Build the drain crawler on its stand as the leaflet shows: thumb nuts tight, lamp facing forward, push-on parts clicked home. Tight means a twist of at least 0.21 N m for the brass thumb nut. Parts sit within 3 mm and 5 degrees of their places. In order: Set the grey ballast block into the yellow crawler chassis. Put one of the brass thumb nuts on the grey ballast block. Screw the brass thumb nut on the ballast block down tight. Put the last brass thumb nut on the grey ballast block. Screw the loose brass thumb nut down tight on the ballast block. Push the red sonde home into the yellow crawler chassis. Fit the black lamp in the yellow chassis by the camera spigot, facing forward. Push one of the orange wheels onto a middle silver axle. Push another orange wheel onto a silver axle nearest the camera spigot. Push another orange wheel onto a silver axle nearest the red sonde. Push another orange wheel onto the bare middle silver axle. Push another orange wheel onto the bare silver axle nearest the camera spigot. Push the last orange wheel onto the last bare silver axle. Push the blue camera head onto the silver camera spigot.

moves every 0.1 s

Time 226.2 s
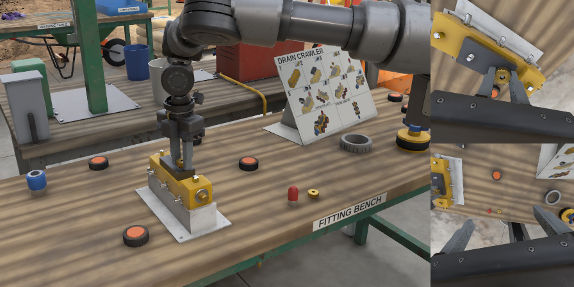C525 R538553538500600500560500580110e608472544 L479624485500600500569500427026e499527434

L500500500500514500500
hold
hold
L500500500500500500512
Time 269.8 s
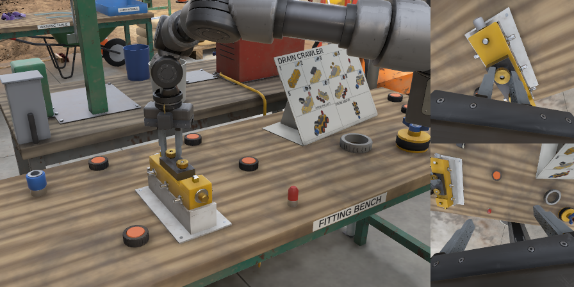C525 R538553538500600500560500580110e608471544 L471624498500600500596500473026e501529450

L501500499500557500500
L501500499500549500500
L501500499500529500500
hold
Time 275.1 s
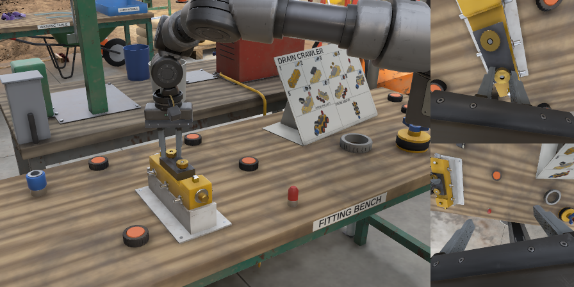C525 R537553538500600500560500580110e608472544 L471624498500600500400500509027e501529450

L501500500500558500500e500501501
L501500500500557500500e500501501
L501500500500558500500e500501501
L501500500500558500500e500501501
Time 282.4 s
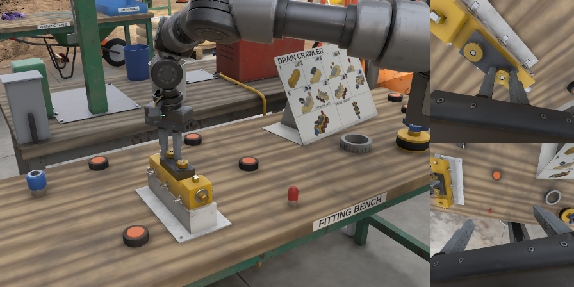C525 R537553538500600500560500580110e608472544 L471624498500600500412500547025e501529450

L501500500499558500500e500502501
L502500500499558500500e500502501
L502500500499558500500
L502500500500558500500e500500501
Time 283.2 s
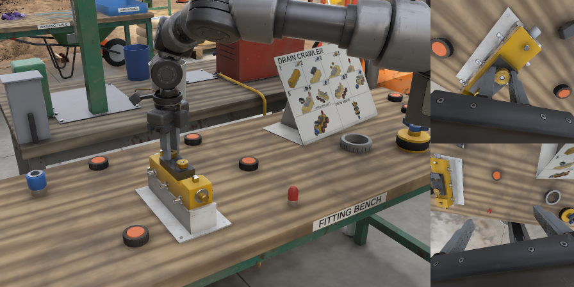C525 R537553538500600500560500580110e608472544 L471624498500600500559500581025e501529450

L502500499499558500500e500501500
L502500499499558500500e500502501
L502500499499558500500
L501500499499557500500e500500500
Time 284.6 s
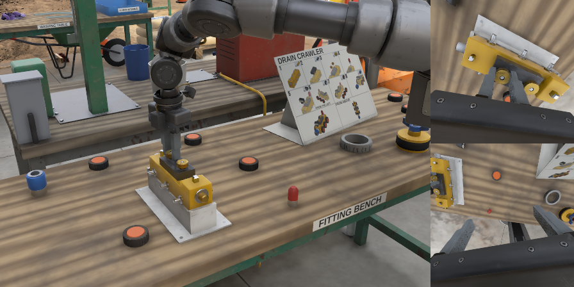C525 R538553538500600500560500580110e608472544 L472624498500600500568500426025e502526451

hold
hold
L500500500500491500500
L500500500500471500500
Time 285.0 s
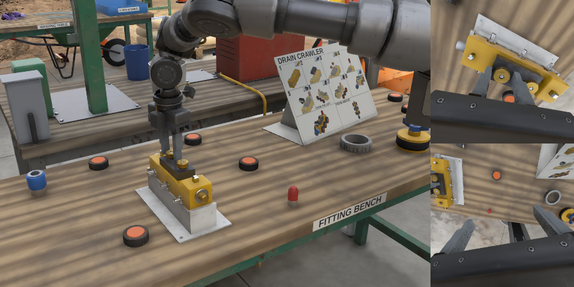C525 R538553538500600500560500580110e608472544 L471624498500600500570500429038e502527451

L500500500500452500500
L500500500500444500500
L500500500500443500500
L501500500499443500500
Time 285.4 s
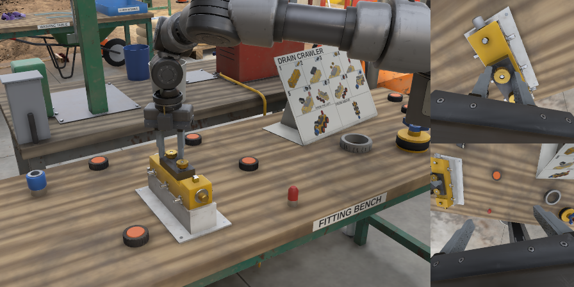C525 R538553538500600500560500580110e608472544 L471624498500600500600500492038e501531449

L501500500499442500500
L500500501500442501500
L500500500500442501500e499504497
L500500500500442500500e500500500
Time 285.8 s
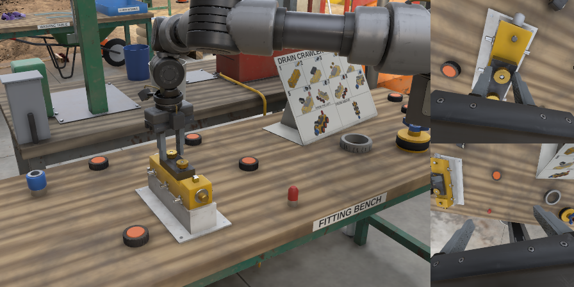C525 R538553538500600500560500580110e608472544 L472624498500600500581500559038e500535448

L501500500500442500500e500498500
L501499501500443500500e500498500
L500499500500443500500
L500500500500442500500e500500500
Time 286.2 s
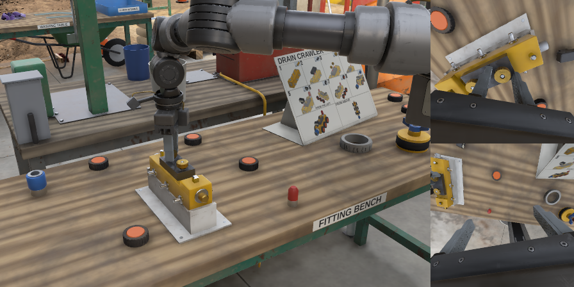C525 R538553538500600500560500580110e608472544 L472624498500600500504500600038e500535448

L500500500500442500500
L500500500500442500500e500498500
L500500500500442500500e500498500
L501500500500442500500e501498502
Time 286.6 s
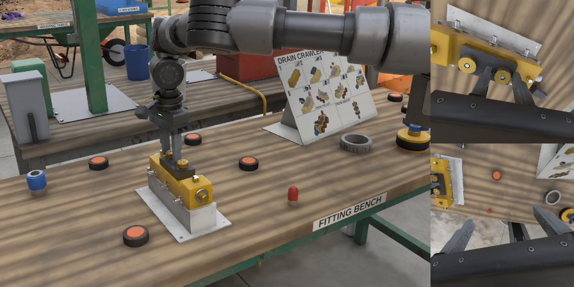C525 R538553538500600500560500580110e608472544 L471624498500600500430500572038e500535448

L501499501500442500500e500499500
L500499500500442500500
L500499500500442500500e500499500
L500501499500442500500e500498500
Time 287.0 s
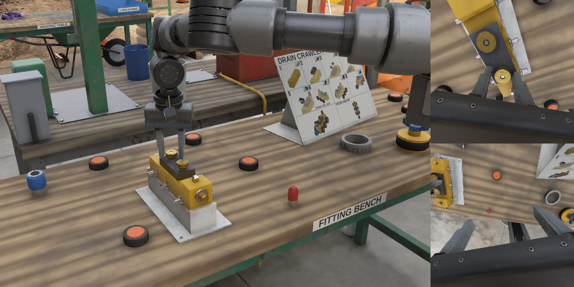C525 R538553538500600500560500580110e608472544 L472624498500600500400500499038e500535448

L500500500500443500500e501496502
L501500500500442500500
L501499500500442500500e500501500
L500499500500442500500
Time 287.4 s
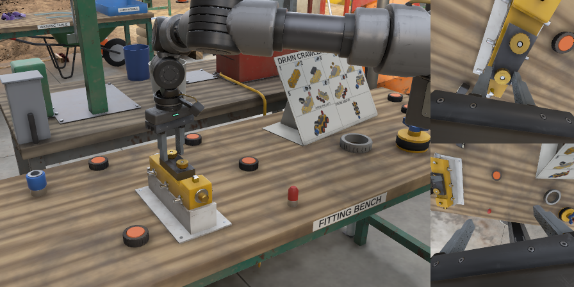C525 R538553538500600500560500580110e608472544 L472624498500600500424500434038e500535448

L500500500500451500500
L500501500500472500500
L500500500500490500500
hold
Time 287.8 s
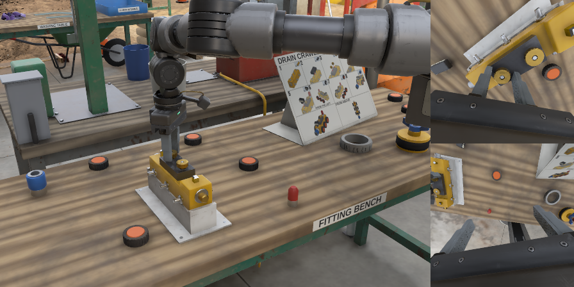C525 R538553538500600500560500580110e608472544 L471624498500600500470500404038e500537448

L501500500500500500462
hold
hold
hold
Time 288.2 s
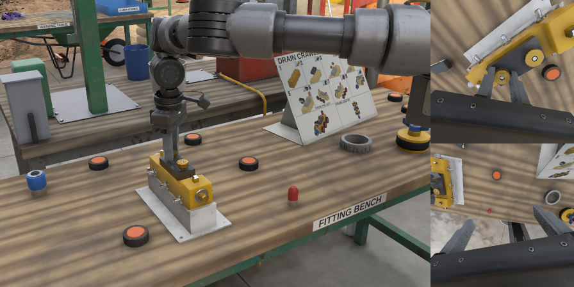C525 R538553538500600500560500580110e608472544 L472624498500600500471500404027e500537448

hold
hold
L500500500500508500500
L500500500500528500500e501491502
L500500500500545500500
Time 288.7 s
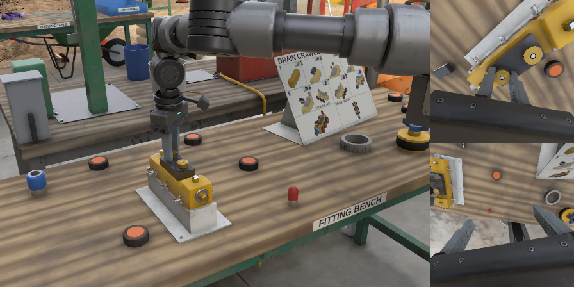C525 R538553538500600500560500580110e608472544 L472624498500600500463500407026e500536448

L500500500500553500500
L500500500500554500500
L500500501500555500500
L500500501500554500500
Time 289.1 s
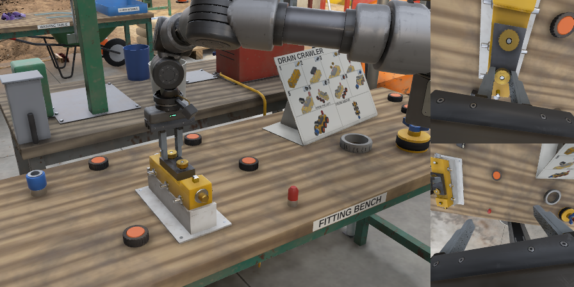C525 R538553538500600500560500580110e608472544 L471624498500600500407500464026e500532449

L500500501500554500500
L501500501500555500500
L501500501500555500500e500499501
L501500501500555500500
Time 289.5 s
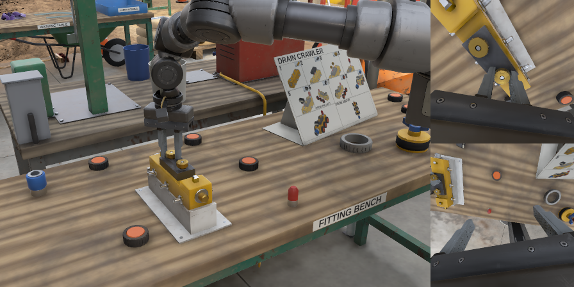C525 R538553538500600500560500580110e608472544 L471624498500600500408500538026e501529450

L501500501500555500500e500500500
L502500501500555500500
L502500501499555500500e500502500
L502500500499554500500
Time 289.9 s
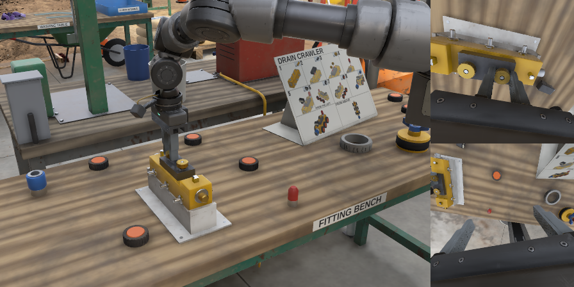C525 R537553538500600500560500580110e608472544 L471624498500600500460500592026e501529450

L502500500500554499500e500501501
L502500500499550499500e500502501
L502500500499540500500
L502500500500531500500
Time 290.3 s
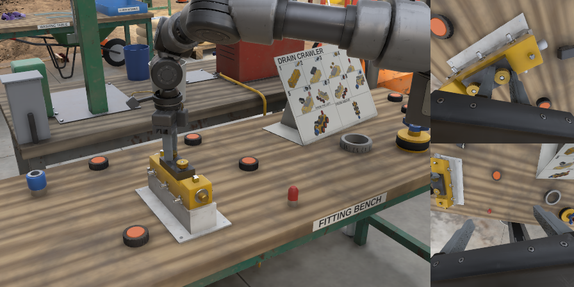C525 R537553538500600500560500580110e608472544 L471624498500600500526500596026e501529450

L502500499499526500500
L502500499499524500500e499504498
L502500499499524500500
L502500499500525500500
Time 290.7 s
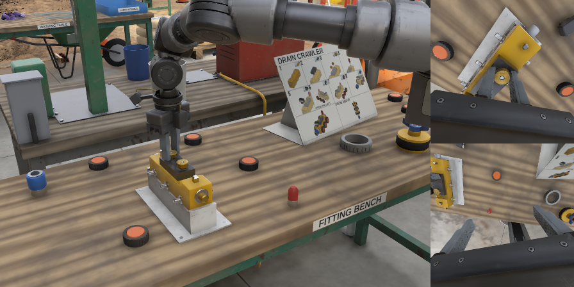C525 R537553538500600500560500580110e608471544 L471624498500600500559500581026e501529450

L502500499500525500500e500500500
L502500499499524500500e500503501
L502500499499524500500
L502500499499525500500
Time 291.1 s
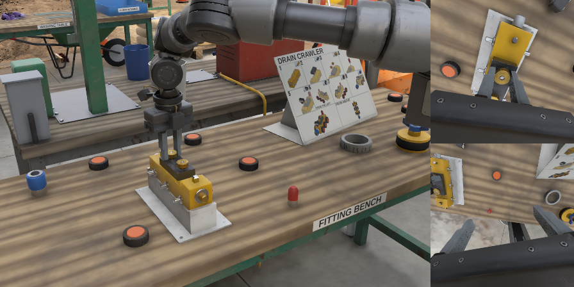C525 R537553538500600500560500580110e608472544 L471624498500600500583500556026e501529450

L502500499499525500500e500500500
L502500499499525500500
L501500498499524500500
L501500498499525500500
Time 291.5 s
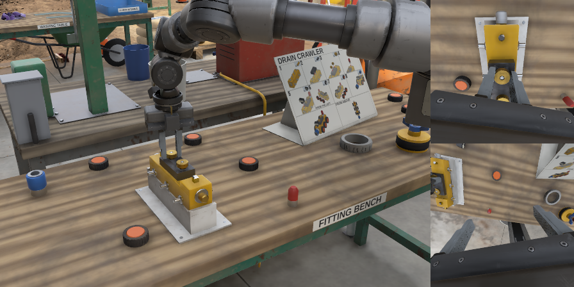C525 R537553538500600500560500580110e608472544 L471624498500600500596500528026e501529450

L501500498499524500500e500501500
L501500498500524500500e499505499
L501500498500524500500
L501500498500525500500
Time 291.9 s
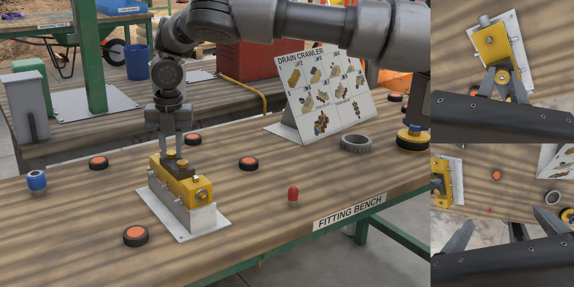C525 R537553538500600500560500580110e608472544 L471624498500600500600500490026e501529450

L501500498500525500500e499504498
L501500498499523500500
L500500500500495500500e501497502
Le501496502
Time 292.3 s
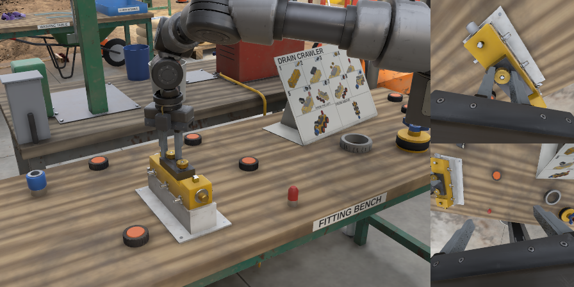C525 R538553538500600500560500580110e608472544 L471624498500600500595500470027e501529450

hold
L500500500500499500500
hold
L500500500500500500514
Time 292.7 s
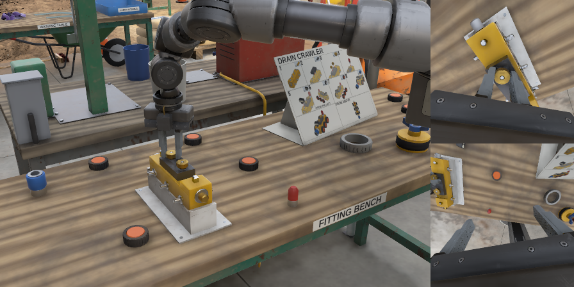C525 R538553538500600500560500580110e608472544 L471624498500600500597500478026e501529450

hold
hold
L501499500
hold
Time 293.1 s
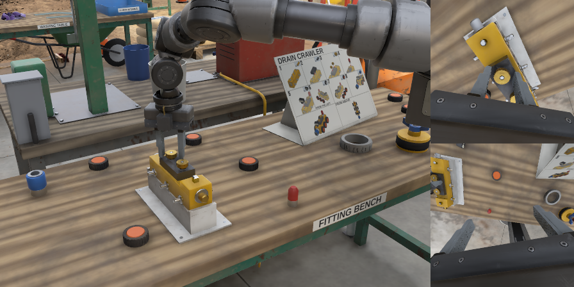C525 R538553538500600500560500580110e608472544 L471625498500600500597500478040e501529450

L500496500
L501492500
L503486500
L509480500500501499520
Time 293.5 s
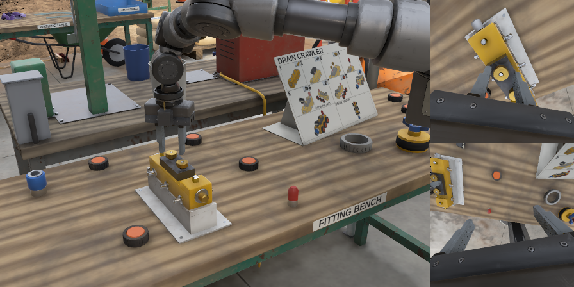C525 R538553538500600500560500580110e608472544 L472621498500600500597500478040e501527450

L521475499500503499500
L533475499500505499500
L544481498500506498500
L552489497500506498500
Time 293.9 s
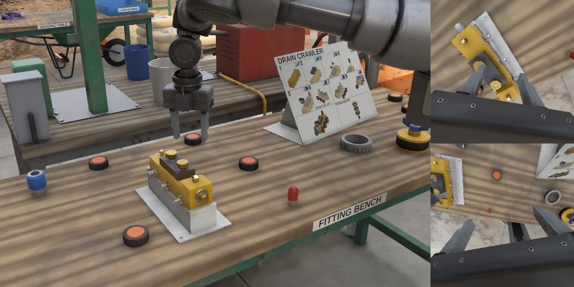C525 R538553538500600500560500580110e608472544 L486612498502600501596498471060e502520444

L558497495500507498500
L560503493500508498500
L560506492500508498500
L559508493500508499500e501500505
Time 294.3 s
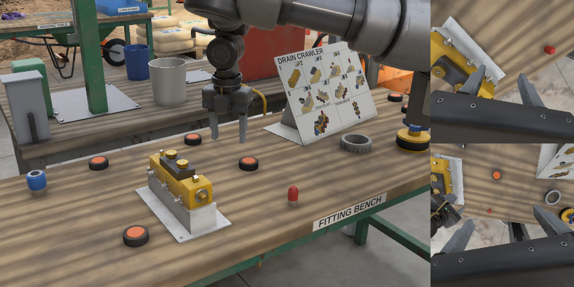C525 R538553538500600500560500580110e608472544 L510613495503600501592497461060e501519440

L559509493500508500500
L558511493500508500500
L557515494500507500500
L554521494500506501500
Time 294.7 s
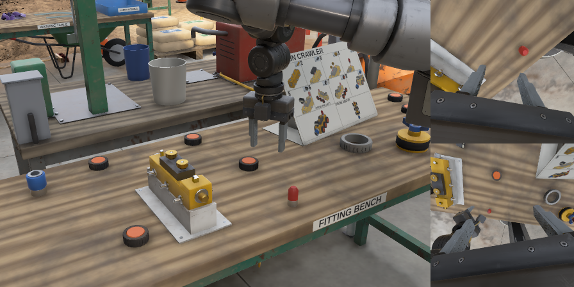C525 R538553538500600500560500580110e608472544 L533618493502600500587499452060e502520446

L547529494500504501500
L538535496500503501500e505528536
L525535497e505529528
L514530498500501501500
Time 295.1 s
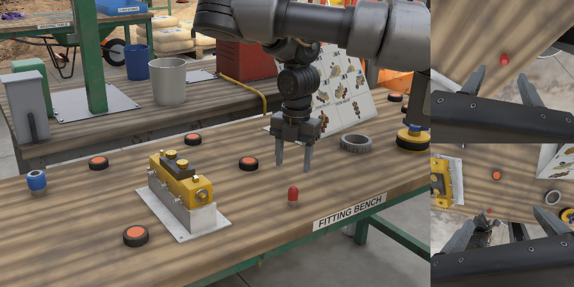C525 R538553538500600500560500580110e608472544 L547632491500600500586500448060e504531460

L505521499
L502513500
L500506500
hold
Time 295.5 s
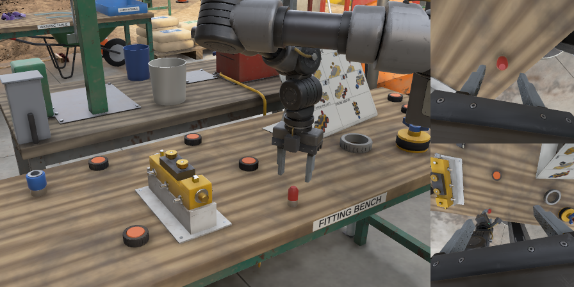C525 R538553538500600500560500580110e608472544 L547636491500600500585500448060e504537462

hold
hold
L500503500
L500508500
L501517501
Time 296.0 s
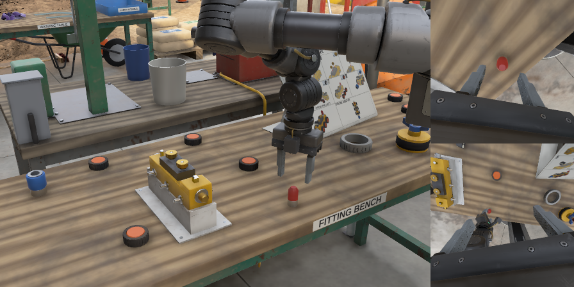C525 R538553538500600500560500580110e608472544 L547638491500600500586500448060e504538462

L501523501
L501526500499501499500
L500525500
L500522500500500500500
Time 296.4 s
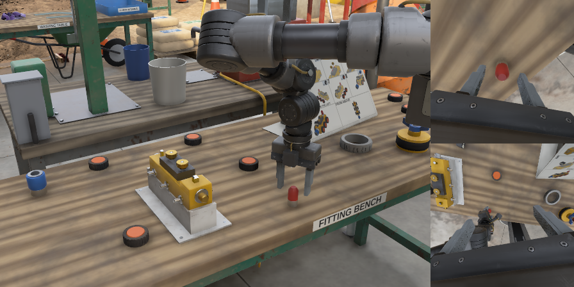C525 R538553538500600500560500580110e608472544 L547648492501600499585499447060e504547463

L500518500
L500511500
L500506500
L500503500
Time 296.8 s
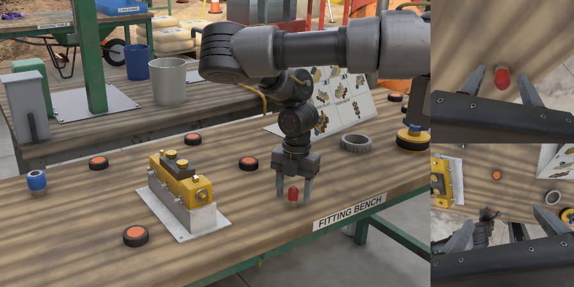C525 R538553538500600500560500580110e608472544 L547653492500600500585500448060e504552462

hold
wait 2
L500499500500500500460
L500499500500500500460
L500500500500500500460
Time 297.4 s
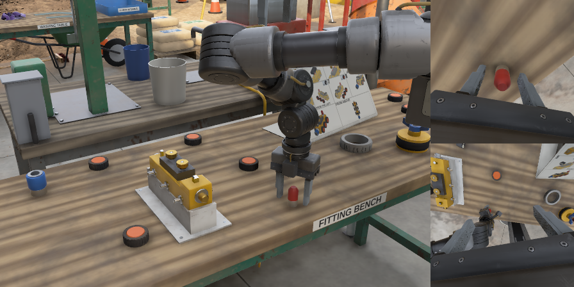C525 R538553538500600500560500580110e608472544 L547653492500600500585500448060e504552462

L500500500500500500460
L500500500500500500460
hold
hold
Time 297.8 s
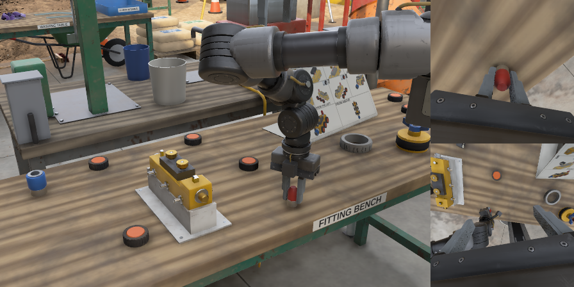C525 R538553538500600500560500580110e608472544 L547653492500600500585500448025e504552462

hold
L501497500
L501494500
L500487500
L498479500e498479500
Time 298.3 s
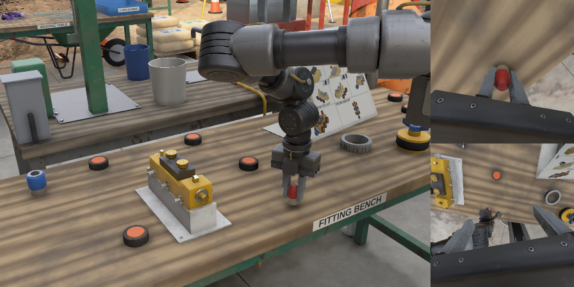C525 R538553538500600500560500580110e608472544 L548652491500600500585500448025e504550462

L493470501500500498500e497470493
L486463503499500496500
L475460505498499495500
L463460507498497494500
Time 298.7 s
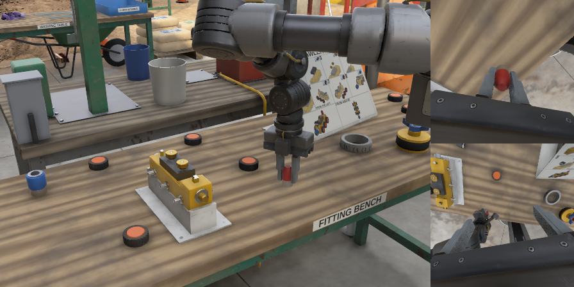C525 R538553538500600500560500580110e608472544 L542637493504600499585496448025e502537456

L455465509498495493500
L449471511498493494500
L445475512498491495500
L441477514498490497500
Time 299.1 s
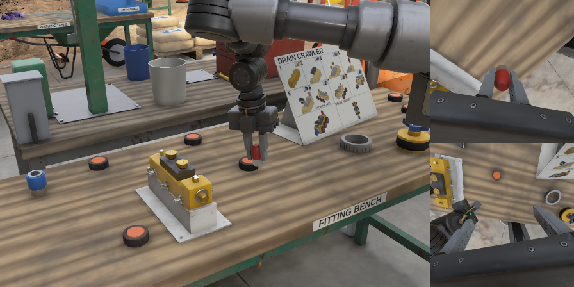C525 R538553538500600500560500580110e608472544 L525626496512599497588488455025e500528446

L439478515498488499500e503486504
L438479515498488501500e505485513
L439480516499488503500
L441482516499488505500
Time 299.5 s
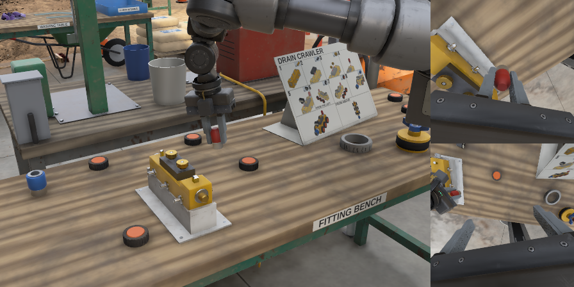C525 R538553538500600500560500580110e608471544 L497616502515599497595485472025e502522449

L441486516499486506500
L440491517500485508500
L444500516500486509500
L453511514500488508500
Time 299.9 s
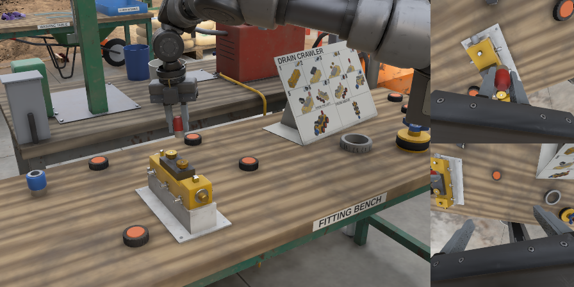C525 R538553538500600500560500580110e608471544 L474612508507600499599493491025e505524462

L467518511500491507500
L481521506500494505500
L491519503
L497514500
